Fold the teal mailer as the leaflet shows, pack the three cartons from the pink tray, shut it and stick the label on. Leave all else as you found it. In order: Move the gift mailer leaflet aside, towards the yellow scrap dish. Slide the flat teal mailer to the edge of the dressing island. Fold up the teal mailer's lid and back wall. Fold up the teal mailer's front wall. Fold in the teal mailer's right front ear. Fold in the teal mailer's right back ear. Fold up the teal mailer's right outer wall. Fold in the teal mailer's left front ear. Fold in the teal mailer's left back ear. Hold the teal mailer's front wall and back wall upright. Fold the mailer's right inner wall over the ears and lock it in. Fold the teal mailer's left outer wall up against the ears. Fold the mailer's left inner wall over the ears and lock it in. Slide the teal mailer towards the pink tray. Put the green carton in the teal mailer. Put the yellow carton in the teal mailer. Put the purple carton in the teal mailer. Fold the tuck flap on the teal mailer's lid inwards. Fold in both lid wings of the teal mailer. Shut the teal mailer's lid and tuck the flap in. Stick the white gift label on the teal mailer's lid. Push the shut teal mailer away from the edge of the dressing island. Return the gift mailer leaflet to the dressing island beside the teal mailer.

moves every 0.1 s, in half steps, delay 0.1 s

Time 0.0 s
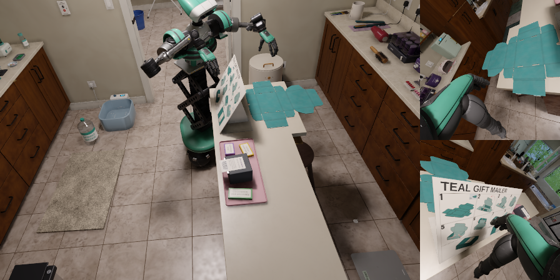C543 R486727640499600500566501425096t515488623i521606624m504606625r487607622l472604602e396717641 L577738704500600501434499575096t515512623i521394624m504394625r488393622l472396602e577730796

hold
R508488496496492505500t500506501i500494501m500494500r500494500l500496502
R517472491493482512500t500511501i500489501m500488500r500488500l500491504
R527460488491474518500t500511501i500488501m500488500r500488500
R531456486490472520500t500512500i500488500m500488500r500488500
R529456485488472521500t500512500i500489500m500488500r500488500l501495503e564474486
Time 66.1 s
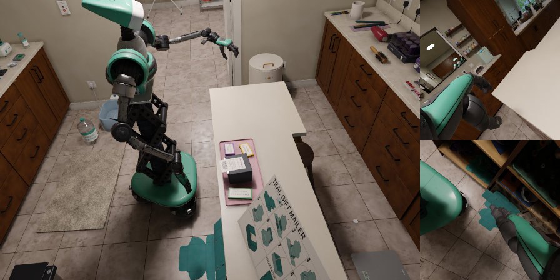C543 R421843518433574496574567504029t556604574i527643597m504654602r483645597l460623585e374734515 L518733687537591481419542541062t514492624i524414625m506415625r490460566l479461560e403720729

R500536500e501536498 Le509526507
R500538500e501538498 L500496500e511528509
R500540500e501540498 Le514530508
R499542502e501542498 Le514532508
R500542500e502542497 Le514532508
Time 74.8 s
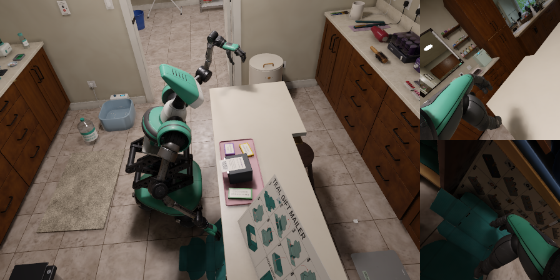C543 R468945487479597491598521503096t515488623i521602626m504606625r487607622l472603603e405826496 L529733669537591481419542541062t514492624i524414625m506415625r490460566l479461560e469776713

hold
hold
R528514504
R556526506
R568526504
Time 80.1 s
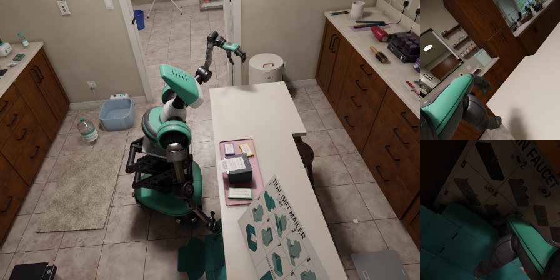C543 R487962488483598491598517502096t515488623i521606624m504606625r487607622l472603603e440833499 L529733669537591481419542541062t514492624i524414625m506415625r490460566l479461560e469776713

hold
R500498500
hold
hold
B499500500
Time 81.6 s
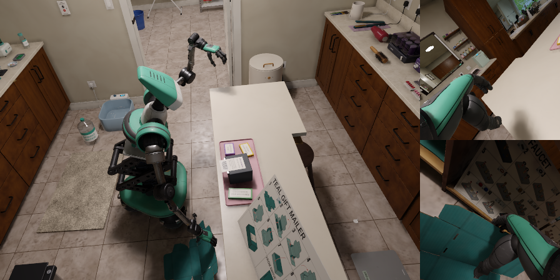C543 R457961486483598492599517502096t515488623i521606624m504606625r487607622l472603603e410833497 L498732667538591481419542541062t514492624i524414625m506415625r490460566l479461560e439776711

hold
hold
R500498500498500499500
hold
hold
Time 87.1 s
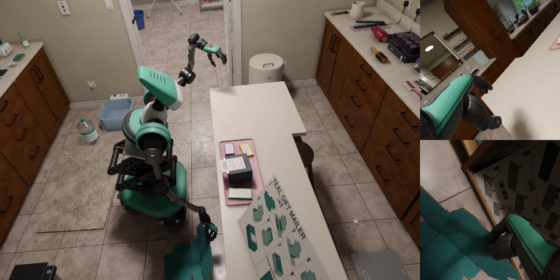C543 R461952489464579450586549516000t516538624i521550626m505551623r488550621l472549609e397844515 L499733667537591481419542541062t514492624i524414625m506415625r490460566l479461560e439776711

R477430449497494510500
R474436439498492506500
R474442436499490504500
R473444434499490502500
R473444434499490502500
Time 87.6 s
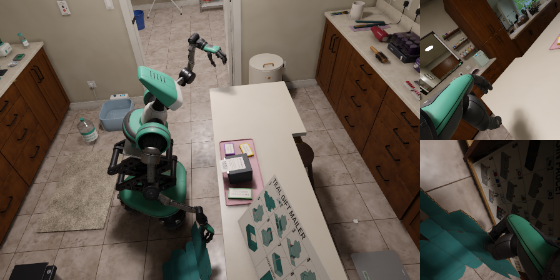C543 R455937476464577447582553521000t516538624i521550626m505550623r488550621l472549609e386835501 L499733667537591481419542541062t514492624i524414625m506415625r490460566l479461560e439776711

R473444434499490502500
R473446434499490502500
R472446432499490502500
R473444434500490503500
R473444434500490503500t504535481i498476488m500495498
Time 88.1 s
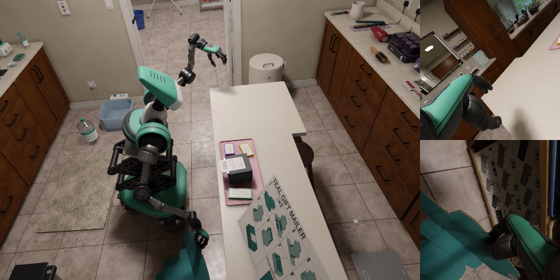C543 R447922457469576443579554530000t516538624i521550626m505550623r488549621l472549609e379820488 L499733667537591481419542541062t514492624i524414625m506415625r490460566l479461560e439776711

R473444434498490503500
R472446435498488503500
R472446435499488502500
R481460452
R492480478
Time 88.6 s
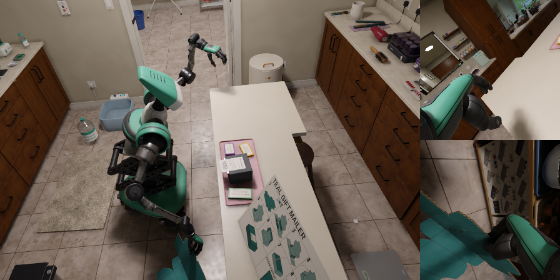C543 R441909442473576440575555536000t516538624i521550625m504550624r488549621l472549609e376805480 L499733667537591481419542541062t514492624i524414625m506415625r490460566l479461560e439776711

R498496496499500502500
hold
hold
hold
hold
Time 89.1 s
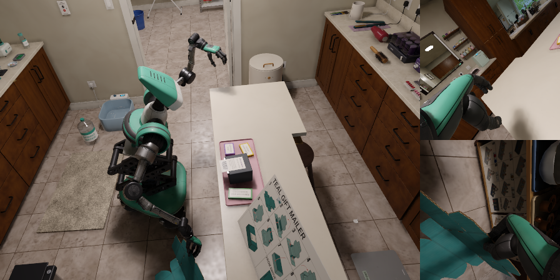C543 R441908441473576440575555537000t516538624i521550625m504550624r488549621l472549609e376805480 L499733667537591481419542541062t514492624i524414625m506415625r490460566l479461560e439776711

R497498500
hold
hold
hold
L500500500
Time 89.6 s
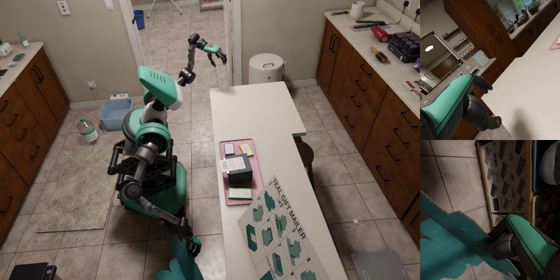C543 R441908441473575440575555536000t516538624i521550625m504550624r488549621l472549609e376804480 L499733667537591481419542541062t514492624i524414625m506415625r490460566l479461560e439776711

R500498500
R500494500e502492497 L500502500
R500490500e504488495
R500488500e502488497
R500488500t503536481m500496498r500498499e500488500 Le488496503
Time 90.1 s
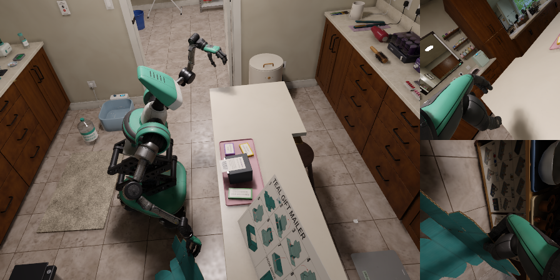C543 R441907441473576440575555536000t516538624i521550625m504550624r488549621l472549609e376803479 L499733667537591481419542541062t514492624i524414625m506415625r490460566l479461560e438775711

R503484500e500486500
R500480500e500484500 Le482492506
R497480500e497482500 L502504501e479494507
R500478500e498478499 Le478490506
R503476500e500476500 Le475490506
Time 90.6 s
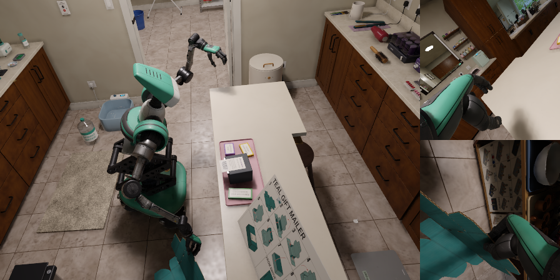C543 R441902441473575440575555536000t515538624i521550625m504550624r487550621l472549609e376798479 L499733667537591481419542541062t514492624i524414625m506415625r490460566l479461560e433774713

R500472500e499476502 Le474488505
R500470500e497472500 Le471486505
R499468502e497470500 Le468484505
R500468500e497470500 Le468484505
R500464500e496468502 Le465480506
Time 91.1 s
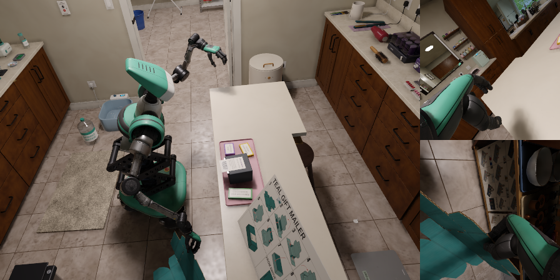C543 R441895441473575440575555536000t515538624i521550625m504550624r487550621l472549609e375791479 L499733667537591481419542541062t514492624i524414625m506415625r490460566l479461560e426770714

R500464500500500500500e497466500 Le464480505
R500460500e499462502 L500500503e462476503
R500460500e498462503 Le462476503
R499458502e498462503 Le460472502
R499458502e496462505 L500502500e460472502
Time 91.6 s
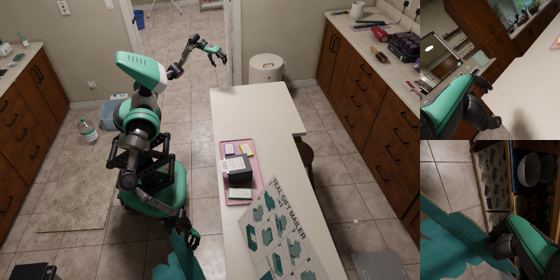C543 R441885441474576440575555536000t515538624i521550625m504550624r487550621l472549609e375782479 L499733667537591481419542541062t514492624i524414625m506415625r490460566l479461560e416764715

R500454500e498460503 Le460470502
R500456500e496460502 Le464470500
R500454500e496458502 Le467472500
R500452500e494458501 Le468470498
R500450500e494456501 Le468470498
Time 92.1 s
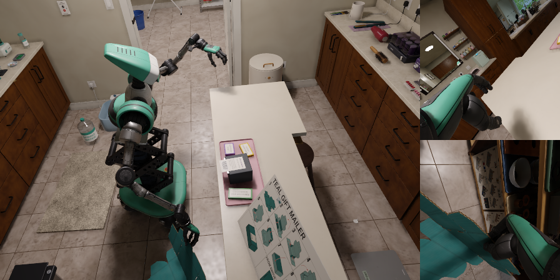C543 R441874441473576440575555536000t515538624i521550625m504550624r487550621l472549609e374771480 L499733667537591481419542541062t514492624i524414625m506415625r490460566l479461560e407756715

R500450500e494456501 Le470470497
R500454500e496458502 Le471470498
R500458500e498462503 Le472470496
R499460502e498462503 Le475470496
R500458500e498462503 Le475470496
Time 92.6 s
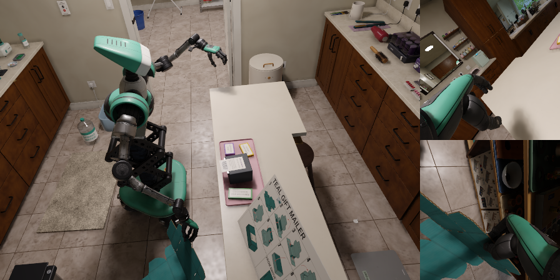C543 R441862441473576440575555536000t515538624i521550625m504550624r487550621l472549609e373761480 L499733667537591481419542541062t514492624i524414625m506415625r490460566l479461560e400749715

R500458500e498462503 Le476470494
R499460502e499462504 Le476470494
R500458500e498460503 Le476468494
R499456502t502536481m500497499r501497499e498460503 Le478468496
R500456500e498462503 Le479470494
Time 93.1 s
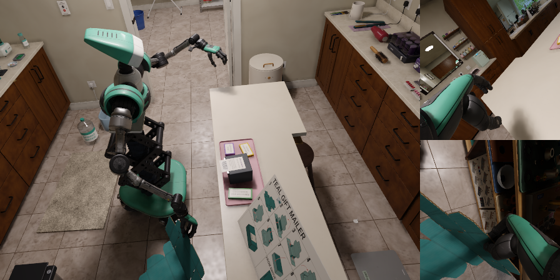C543 R441850441474576440575555536000t515538624i521550625m504551624r487550621l472549609e373751481 L499733667537591481419542541062t514492624i524414625m506415625r490460566l479461560e394741714

R500458500e498462503 Le482470494
R499460502e498462503 Le482472494
R499458502e498460503 Le482470494
R500456500e499460504 Le483468492
R501454498e500458503 Le483468492
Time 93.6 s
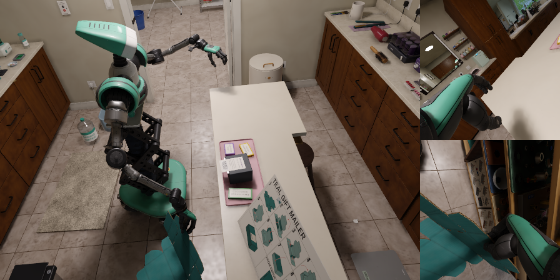C543 R441839441473576440575555536000t515538624i521550625m504551624r488550622l472549609e373741482 L499733667537591480419542541062t514492624i524414625m506415625r490460566l479461560e389733712

R500456500e500458503 L499500502502498501500e485468493
R499456502e499458502 Le485468493
R500456500e499460504 Le486468492
R500458500e501460506 Le486468492
R500460500e502460504 Le486468492
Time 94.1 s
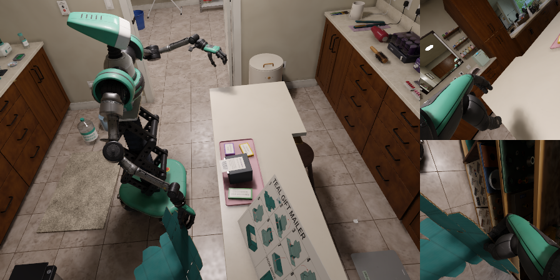C543 R441829441473576440575555536000t515538624i521550625m504551624r488550622l472549609e373730483 L499733667537591481419541541062t514492624i524414625m506415625r490460566l479461560e386725710

R499462502e502460504 Le488468493
R497464500e504462505 Le489470491
R500464500e504464505 Le489470491
R500466500e504466505 Le491472493
R500470500e502470504 Le492476494
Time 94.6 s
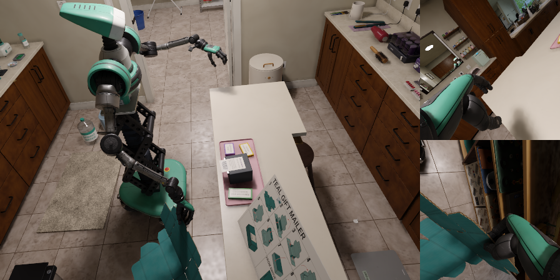C543 R441819441473576440575555536000t515538624i521550625m504551624r488550622l472549609e373720484 L499733667537591481419541541062t514492624i524414625m506415625r490460566l479461560e383717708

R500472500e502472501 Le494480495
R500474500e500474500 Le495482496
R500474500e500476500 Le495482496
R500476500e500478500 Le496484495
R500480500e500480500 Le496486495
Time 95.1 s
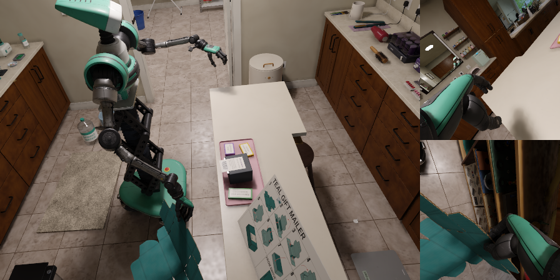C543 R441812441473576440575555536000t515538624i521550625m504551624r488550622l472549609e374714484 L499733667537591481419541541062t514492624i524414625m506415625r490460566l479461560e382712707

R499482502e500484500 Le497488498
R500484500e500486500 L500498500
R500486500e500488500
R500490500e500490500
R500492500
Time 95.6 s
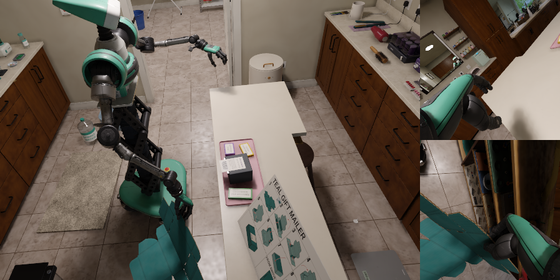C543 R441809441473576440575555536000t515538624i521550625m504551624r488550622l472549609e374710484 L499733667537591481419541541062t514492624i524414625m506415625r490460566l479461560e381709706

R500494500
hold
hold
hold
hold
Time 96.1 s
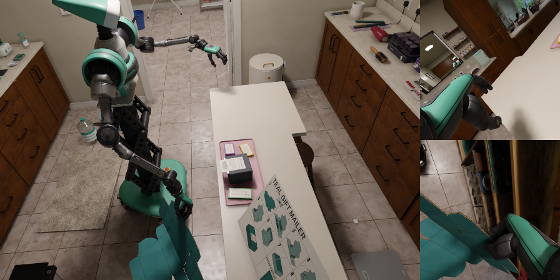C543 R441808441473576440575555536000t515538624i521550625m504551624r488550622l472549609e373710484 L499733667537591481419541541062t514492624i524414625m506415625r490460566l479461560e381709706

hold
R500500500
Re504494495
hold
hold
R495492496499498502500
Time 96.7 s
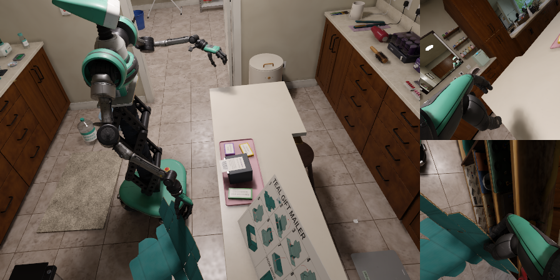C543 R441809441473576440575555536000t515538624i521550625m504551624r488550622l472549609e374709484 L499733667537591481419541541062t514492624i524414625m506415625r490460566l479461560e381709706

R473468476493490509500
R452444455486482515500
R437430444484476518500
R436430445482476519500t503535481m501496498r501495498
R442434450484478518500
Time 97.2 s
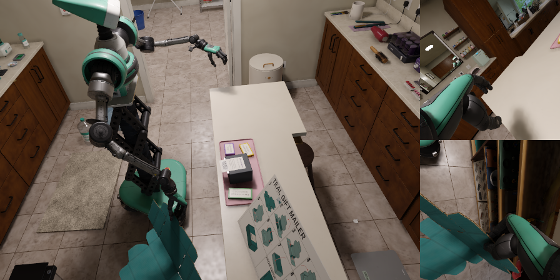C543 R431797432475567430564566540000t515538624i521550625m504551624r488550622l472549609e367694474 L499733667537591481419541541062t514492624i524414625m506415625r490460566l479461560e381709706

R449440455485480516500
R454444459486482515500e489428479
R457446461486482515500e462464493
R452442460486480515500e432496506
R454430462482478514500e412516518
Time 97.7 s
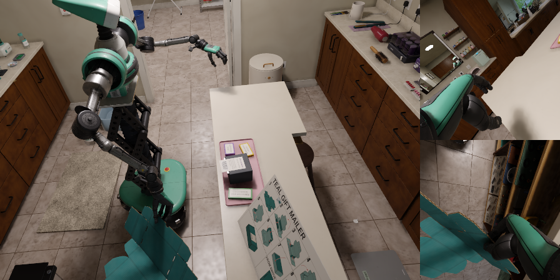C543 R418781420482554418546579542000t515538624i521550625m505551624r488550622l472549609e358680470 L499733667537591481419541541062t514492624i524414625m506415625r490460566l479461560e381709706

R460418464479474511500e404526529
R474412475478470508500e410526534
R487412487478468506500e421524537
R506412502479468501500e430530542
R519412515480466497500e442540546
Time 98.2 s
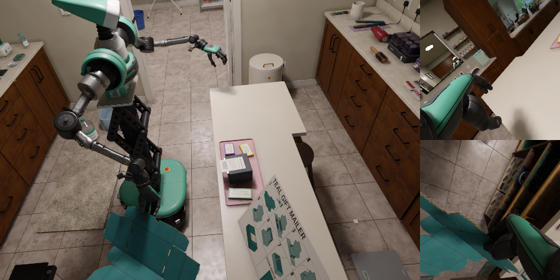C543 R414759415504539408531587538000t515538624i521550625m505551624r488550622l472549609e337686479 L499733667537591481419541541062t514492624i524414625m506415625r490460566l479461560e381709706

R535416527482466491500e455552548
R547420537484468488500e469560549
R555424543485468486500e483564548
R558424545485468483500e496564545
R560426547487468485500e505562542
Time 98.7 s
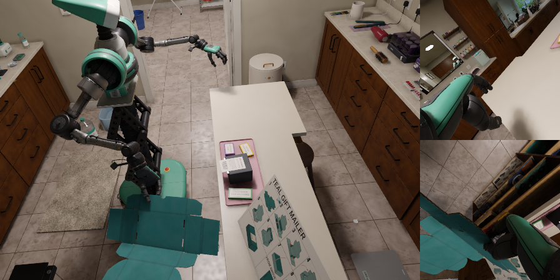C543 R427738424534525409529589535000t515538624i521550625m505551624r488550622l472549609e329700491 L499733667537591481419541541062t514492624i524414625m506415625r490460566l479461560e381709706

R562424548487468485500e509542527
R562424548487466485500e504512508
R560426547488466483500
R560430547487468485500
R562434551484468485500
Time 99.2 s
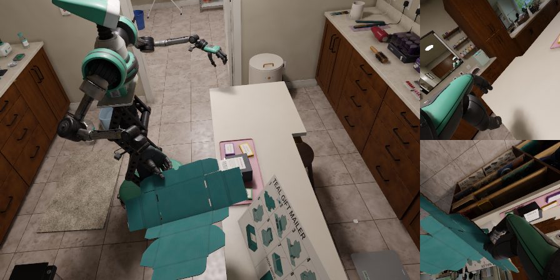C543 R444718437562509422531588535000t515538624i521550625m505551624r488550622l472549609e331704492 L499733667537591481419541541062t514492624i524414625m506415625r490460566l479461560e381709706

R564442555483466486500 L497496500502506501500
R563450559484466488500 L492492501505516504500
R562462564483466489500 L489490501506520505500
R562472566480468490500 L489490501506522505500
R563482572478468493500 L489490501506520505500
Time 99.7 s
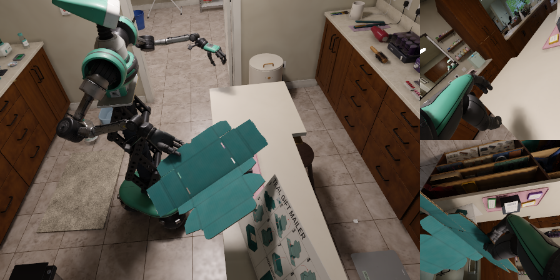C543 R461706453582492443530590531000t515538624i521550625m505551624r488550622l472549609e335701487 L497731667532593481423537552062t514492624i524414625m506415625r490460566l479461560e383707707

R563490575476468494500 L489490501506520505500
R563502579475468496500 L487490500506522505500
R561510581474470498500e539498479 L487490500506522505500
R560516582476472499500e546500480 L489490501506520505500
R560518582476472499500e550496478 L489490501508520506500
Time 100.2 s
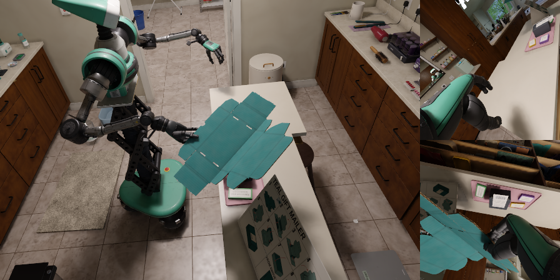C543 R476706472592481467527594519000t515538624i521550625m505551624r488550622l472549609e345699481 L493729667525595481432531566062t514492624i524414625m506415625r490460566l479461560e386704708

R559520584473472499500e555482472 L487490500508522506500
R559522587473470499500 L487490500506522505500
R555524589474470500500 L487492500506520505500
R551524591477472500500 L489492501505520506500
R543524594477474500500e566496490 L490490500506522505500
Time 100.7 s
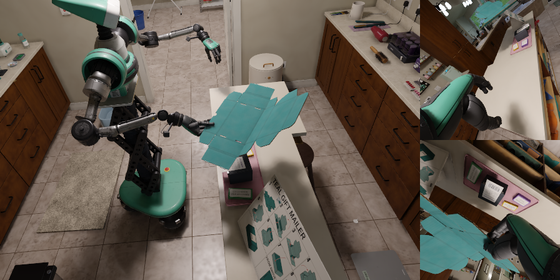C543 R492712498597476499524597502000t515538624i521550625m505551624r488550622l472549609e361695475 L490727668517597483446523581062t514492624i524414625m506415625r490460566l479461560e390702708

R533526597479474501500e561506499 L488490499508522506500
R521530600483476502500m500497499 L487490500508520506500
R510532601488478503500 L486490502506520505500
R494534602492482504500 L487490500506520505500
R483536603495484504500e518544526 L487490500508520506500
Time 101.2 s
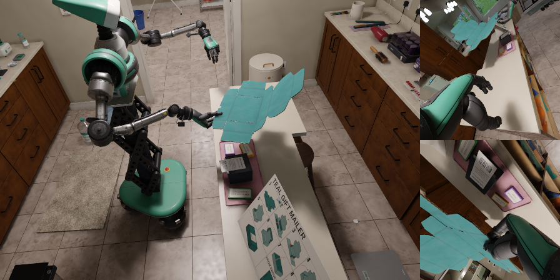C543 R497720524595479521523597493000t515538624i521550625m505551624r488549622l472549609e373700477 L486725668510599487461516591062t514492624i524414625m506415625r490460566l479461560e395699707

R471536602498486506500e508548532 L487490500508520506500
R465534600501488506500e501548534 L487490500506522505500
R461534596501488506500e499548537 L487490500505522506500
R461536596502490504500 L487490500506520505500
R459536595502490504500 L491494498505514504500
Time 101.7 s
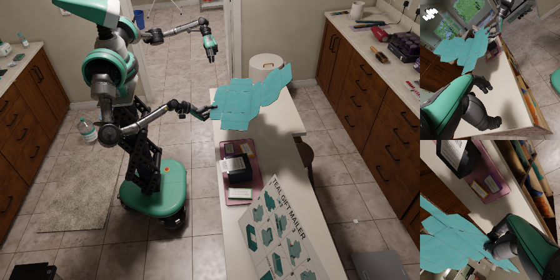C543 R489729548594484531519598494000t515538624i521550625m505551624r488549622l472549609e374713487 L483723668503600491477509597062t514492624i524414625m506415625r490460566l479461560e400697705

R458534596502490504500 L496496499
R458534596501490506500
R458536596502490507500e493544555
R456536595504490505500
R456538595504490505500
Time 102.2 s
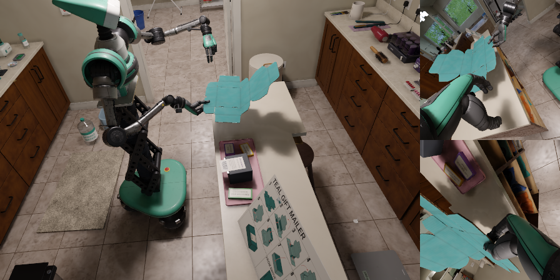C543 R479738573592488538514599497000t515538624i521550625m505551624r488549622l472549609e373725500 L482722668502600493481507598062t514492624i524414625m506415625r490460566l479461560e401696705

R459536595501490506500
R460536593501490506500e492534562
R462532585502492504500e489528557
R466528573502492504500e490520548
R474520556e496514535
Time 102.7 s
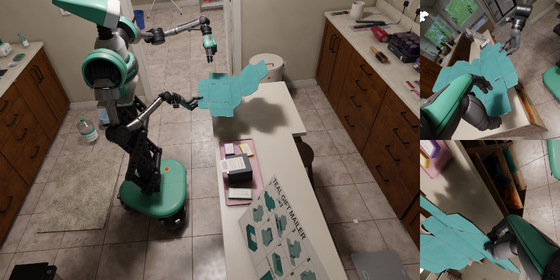C543 R468748598589492546509600500000t515538624i521550625m505551624r488549622l472549609e371732514 L482722668502600493481507598062t514492624i524414625m506415625r490460566l479461560e401696705

R481516541500496503500e496510528
R489510524
hold
hold
hold
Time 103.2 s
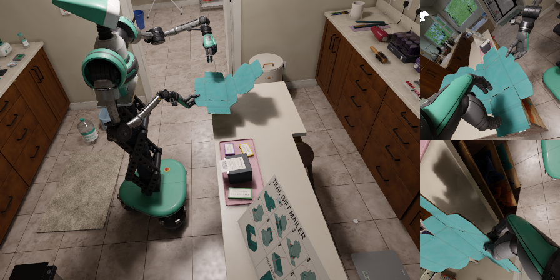C543 R465751604588493547508600500000t515538624i521550625m505551624r488549622l472549609e370734518 L482722668502600493481507598062t514492624i524414625m506415625r490460566l479461560e401696705

hold
hold
hold
R500500500501500498500 L498500499
hold
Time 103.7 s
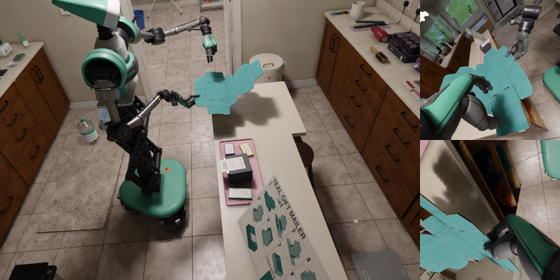C543 R465750604588493547508600500000t515538624i521550625m505551624r488549622l472549609e370734518 L482722668502600493481507598062t514492624i524414625m506415625r490460566l479461560e401696705

hold
R500526500502500501500 L504522475503504500500
R500552500502500504500 L508546451504508501500
R500568500504500505500 L510560435506510502500
R500568500 L512558436504510501500
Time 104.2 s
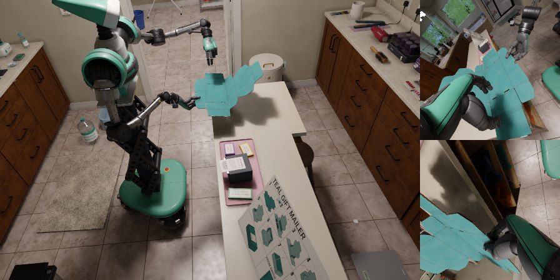C543 R465759604588494547506600502000t515538624i521550625m505551624r488549622l472549609e370734519 L483730660501600495485505599062t514492624i524414625m506415625r490460566l479461560e403699701

R500568500502498504500 L512558436504510501500
R500566500504498505500e496504512 L509560436504508501500
R500566500504500505500t504535482e495504516 L509560439506508499500
R498564499504500505500e495504516 L510562442504508498500
R500550500 L512566449503506500500
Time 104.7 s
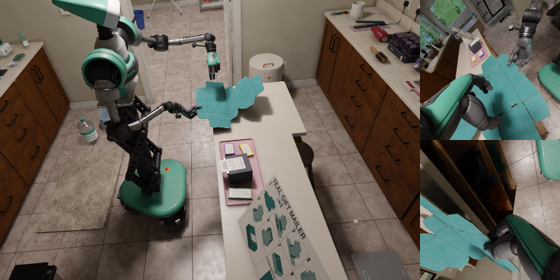C543 R465775604588496547502600504000t515538624i521550625m505551624r488549621l472549609e368735522 L486744646500600499492501600062t514492624i524414625m506415625r490460566l479461560e409704691

R498538499 L513572454
R498526499 L515574458501502498500
R500520500 L515576464
L515576468
R500504500 L515576471
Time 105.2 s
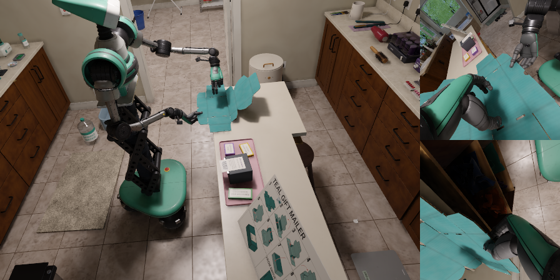C543 R465784604588497547501600504000t515538624i521549625m505551624r488551622l472549609e368735525 L490765634500600500495500600062t514492624i524414625m506415625r490460566l479461560e413709680

Rt504535481r501494497 L509572482
L503562492
L500538500
hold
L499500502500500500500
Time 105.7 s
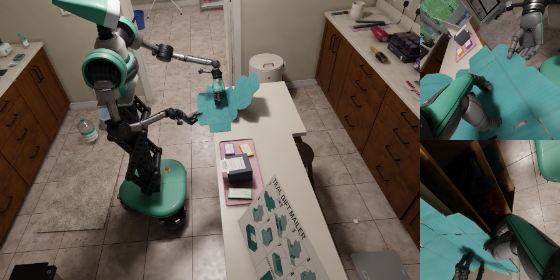C543 R465784604588497547501600504000t515538624i521549625m505551624r488551622l472549609e368735525 L491778632501600500495500600062t514492624i524414625m506415625r490460566l479461560e415710673

hold
hold
L501504498
L500510500
L500514500
L500514500
